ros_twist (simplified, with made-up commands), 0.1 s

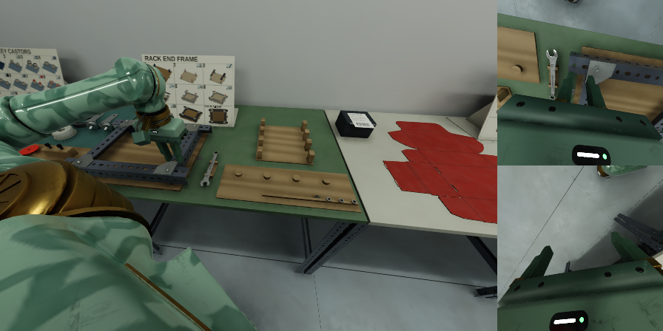R 341 -457 208, 0 -1 -100, 0 100 -1, 110. L 296 456 113, 1 0 -100, -53 85 0, 24. Base. Head 42 46. Camera 181 54 445, 51 47 -72, 67 -74 0

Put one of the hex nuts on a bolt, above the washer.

right_twist: {linear: {x: 0.000, y: 0.000, z: 0.000}, angular: {x: 0.00, y: 0.00, z: 0.00}}
right_gripper: {position: 0.110}
left_twist: {linear: {x: 0.176, y: -0.163, z: 0.007}, angular: {x: 0.02, y: 0.00, z: -0.44}}
left_gripper: {position: 0.024}
cmd_vel: {linear: {x: 0.000, y: 0.000}, angular: {z: 0.00}}
head: {pan: 0.00, tilt: 0.00}
